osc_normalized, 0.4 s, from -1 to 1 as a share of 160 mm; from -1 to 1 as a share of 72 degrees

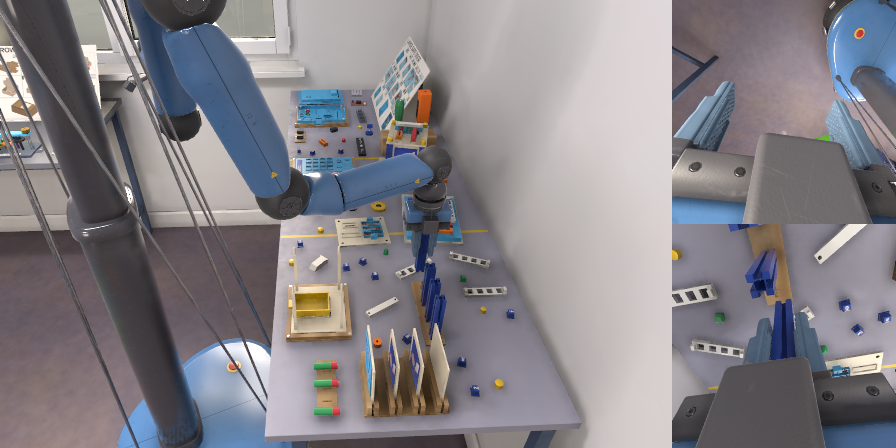R 512 -223 131, 1 0 -100, -93 37 -1, 23. L 80 509 219, 0 0 -100, 0 -100 0, 94. Base. Camera -22 -918 846, 33 73 -60, 91 -41 0

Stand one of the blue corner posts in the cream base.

[-0.479, 0.185, 0.401, 0.000, 0.000, 0.000, 0.79, 0.000, 0.000, 0.000, 0.000, 0.000, 0.000, -1.00, 0.000, 0.000, 0.000]
